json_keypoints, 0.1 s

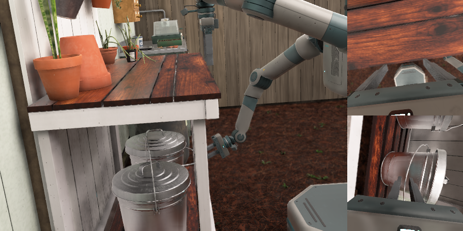R 676 -452 195, 92 17 -36, 36 3 93, 27. L 616 -4 788, 0 0 -100, 0 -100 0, 128. Camera 714 1503 976, 4 -96 -26, -100 -2 -8
{"right": {"points": [566.0, -472.4, 238.8, 667.3, -452.7, 173.3, 684.4, -451.1, 216.8]}, "left": {"points": [616.4, -4.3, 908.0, 616.1, -78.0, 787.8, 616.2, 70.0, 788.1]}}

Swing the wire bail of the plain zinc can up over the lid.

{"right": {"points": [568.0, -471.6, 237.7, 670.0, -452.7, 173.5, 686.0, -451.4, 214.3]}, "left": {"points": [616.4, -4.0, 907.9, 616.2, -77.9, 787.9, 616.3, 70.1, 788.0]}}
